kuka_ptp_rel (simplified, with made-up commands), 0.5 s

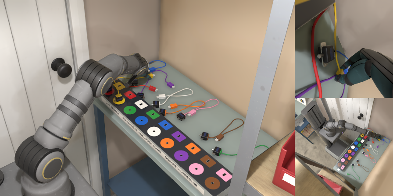R joints -11 51 17 73 23 10 -89, 647 273 873, 55 -11 -83, 28 96 6, 5, tips 12 27 105, 13 52 106, 5 36 62. Torso joints 507. Base. Camera -155 -722 1838, 48 59 -65, 78 -62 1

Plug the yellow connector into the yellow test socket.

GRIP(0.0)
SET_thumb({thumb_x 0.8, thumb_y 6.6, thumb_z -2.8})
SET_index({index_x 1.7, index_y -7.1, index_z -2.1})
SET_middle({middle_x 0.3, middle_y -0.7, middle_z -4.6})
